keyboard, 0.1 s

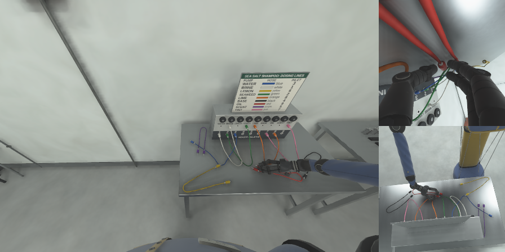R 539 871 489, -78 55 30, -52 -30 -80, 20, tips 0 -22 177, 15 21 178, -15 21 178. Base. Camera 1746, 0 68 73, 100 1 0

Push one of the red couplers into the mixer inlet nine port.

> x10 thumb 0 2 0 index 0 -2 0 middle 0 -2 0
